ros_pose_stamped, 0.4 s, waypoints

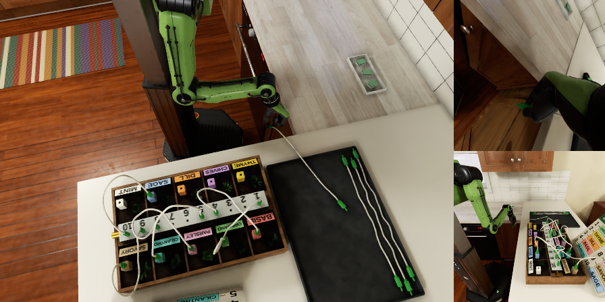R 369 -241 901, -25 -36 -90, 90 25 -35, 0, tips 15 35 124, 16 58 125, 6 43 72, -10 40 63. Base. Camera 275 -858 1934, -6 43 -90, 100 9 -2
pose: {position: {x: 0.3693, y: -0.2410, z: 0.9007}, orientation: {x: 0.571, y: 0.789, z: -0.225, w: 0.002}}
gripper: {position: 0.0002}
thumb: {thumb_x: 0.0153, thumb_y: 0.0354, thumb_z: 0.1238}
index: {index_x: 0.0163, index_y: 0.0578, index_z: 0.1251}
middle: {middle_x: 0.0064, middle_y: 0.0434, middle_z: 0.0716}
ring: {ring_x: -0.0104, ring_y: 0.0402, ring_z: 0.0634}
base: {forward: 0.0000, left: 0.0000, turn_left: 0.000}

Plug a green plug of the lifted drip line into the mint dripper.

pose: {position: {x: 0.3897, y: -0.2433, z: 0.9781}, orientation: {x: 0.583, y: 0.787, z: -0.184, w: 0.076}}
gripper: {position: 0.0000}
thumb: {thumb_x: 0.0173, thumb_y: 0.0528, thumb_z: 0.1178}
index: {index_x: 0.0189, index_y: 0.0410, index_z: 0.1188}
middle: {middle_x: 0.0065, middle_y: 0.0435, middle_z: 0.0674}
ring: {ring_x: -0.0104, ring_y: 0.0407, ring_z: 0.0599}
